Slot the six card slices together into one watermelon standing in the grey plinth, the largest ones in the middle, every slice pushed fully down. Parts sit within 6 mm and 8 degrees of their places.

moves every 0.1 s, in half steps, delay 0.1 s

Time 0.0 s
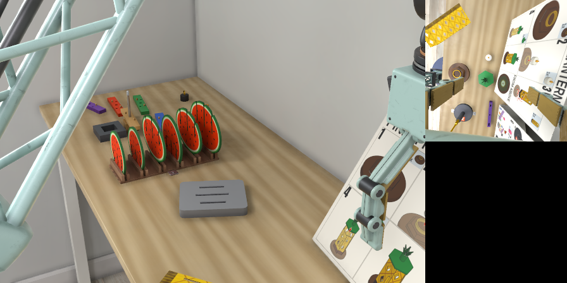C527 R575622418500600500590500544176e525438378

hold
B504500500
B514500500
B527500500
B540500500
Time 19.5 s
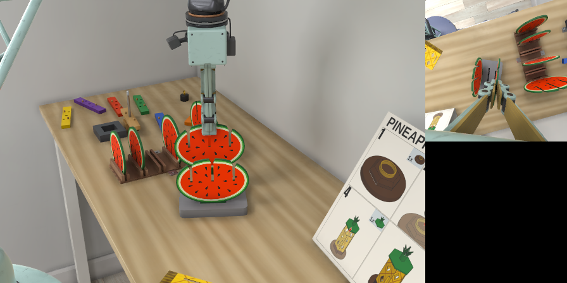C527 R497640545500600500497500600004e471463476

R497510499
R498504501
R500502500
hold
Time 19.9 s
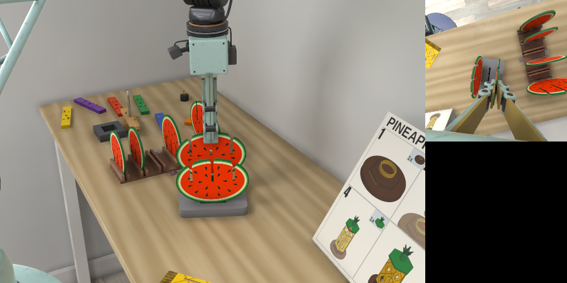C527 R497643544500600500496500600004e471465478

R500500500
hold
hold
R500504500
R500508500501500502500
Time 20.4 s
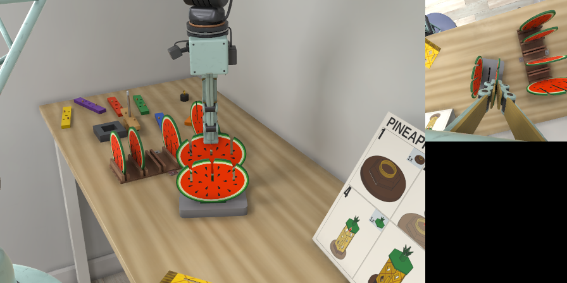C527 R497644544500600500496500600004e471465478

R500510500
R500510500
R500510500
R500510500
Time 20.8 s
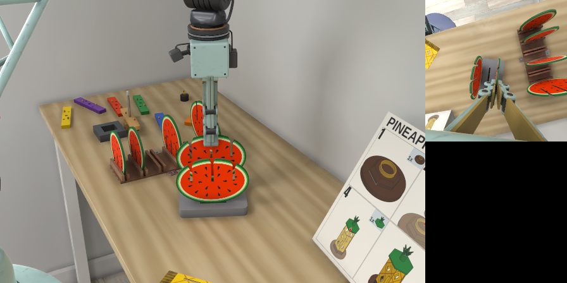C527 R497645544499600500496500600004e472466479

R500510500
R500510500
R500510500
R500510500
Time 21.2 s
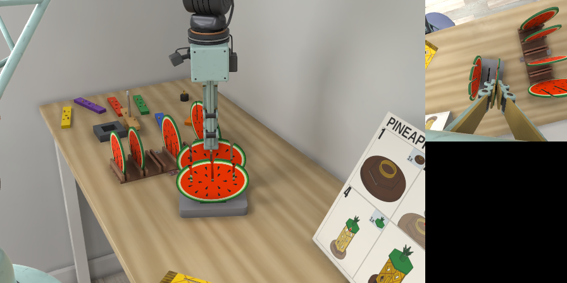C527 R497648544499600500496500600004e473468480

R500510500
R500508500
R500506500
R500504500
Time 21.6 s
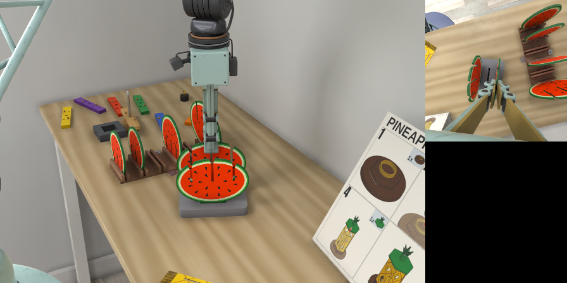C527 R497650544499600500496500600004e473469481

hold
hold
hold
R500500500500500500510
R500500500500500500507
